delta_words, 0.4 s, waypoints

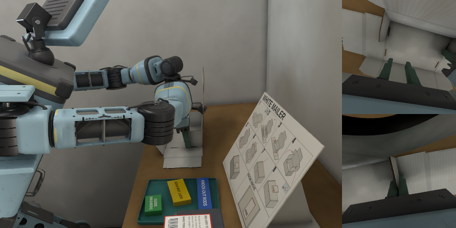R 22 481 1003, 15 99 -1, -6 0 -100, 3. L -13 417 1163, 1 100 2, -7 2 -100, 34. Base. Camera 497, -3 33 94, 100 9 0

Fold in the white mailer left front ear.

R right 1 down 16 tipaway 0 open 1 L left 65 up 14 away 51 tipaway 2 tipright 1 close 34 B500500500
